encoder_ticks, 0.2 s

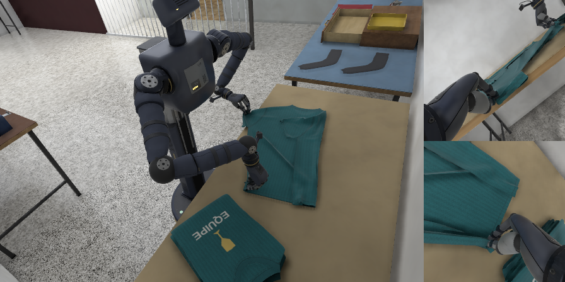R joints 60 40 -82 103 57 -79 57, 457 -142 56, -47 -5 -88, 87 10 -47, 0, tips 16 38 126, 22 52 126, 8 51 126, -12 47 122, -28 49 109. L joints -21 71 -88 114 -98 -90 136, 150 305 20, 62 -6 -78, -78 8 -63, 0, tips 6 -49 121, 21 -48 125, 3 -62 132, -11 -42 119, -28 -49 109. Torso joints 753. Base. Camera 859 -744 942, -53 54 -66, 79 59 -15
2727,2505,1113,3221,2701,1155,2699,0,16,38,126,22,52,126,8,51,126,-12,47,122,-28,49,109,1807,2861,1046,3340,935,1025,3595,0,6,-49,121,21,-48,125,3,-62,132,-11,-42,119,-28,-49,109,753,0,0,2048

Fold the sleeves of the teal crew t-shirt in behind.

2726,2510,1112,3231,2696,1154,2705,0,22,86,97,18,25,112,5,38,119,-12,48,122,-28,49,109,1797,2860,1038,3343,930,1017,3590,0,20,-81,99,18,-24,112,5,-33,117,-11,-42,119,-28,-50,109,753,0,0,2048
